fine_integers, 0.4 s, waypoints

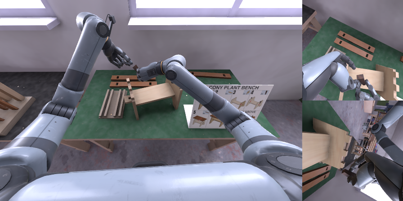R 594 28 1066, 79 41 -45, -50 86 -11, 2, tips 17 34 123, 25 60 125, 6 45 64, -14 43 57. L 619 93 1114, -16 -75 -64, -54 -48 70, 19, tips 17 -22 124, 26 -71 125, 6 -44 75, -13 -40 67. Base. Camera 124 -4 1442, 59 -3 -81, -6 -100 0
59364,2824,106552,-6045,19542,2187,246,1728,3376,12304,2472,6042,12452,560,4503,6366,-1359,4322,5652,61894,9315,111381,21466,-7243,1193,1916,1689,-2158,12350,2570,-7095,12512,560,-4354,7485,-1312,-4032,6650,0,0,0

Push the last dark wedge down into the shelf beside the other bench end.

59302,2810,106530,-6063,19546,2188,0,1928,4050,12109,2466,5381,12235,560,4511,6368,-1359,4224,5652,60829,6716,109143,21158,-7033,1632,1087,1706,-2816,12246,2517,-6321,12312,560,-4354,7390,-1322,-4068,6631,0,0,7
